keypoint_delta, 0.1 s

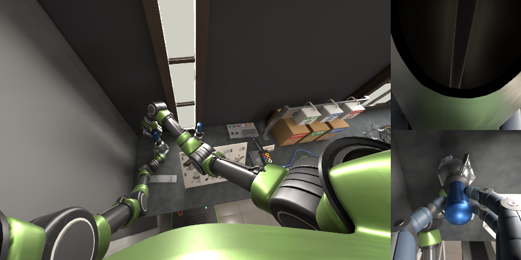R -262 717 434, 0 100 0, 97 0 26, 21, tips 0 -19 144, 12 19 146, -12 20 146. L -261 924 464, -1 22 98, 100 1 1, 36, tips 0 28 143, 12 -25 144, -12 -25 144. Base. Camera 974, 0 84 55, 100 0 0

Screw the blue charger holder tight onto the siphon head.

R498500495515500505486500495t500526488i500479492m500478491 L500502498485503500514503500t500476492i500509499m500518495 B500500500
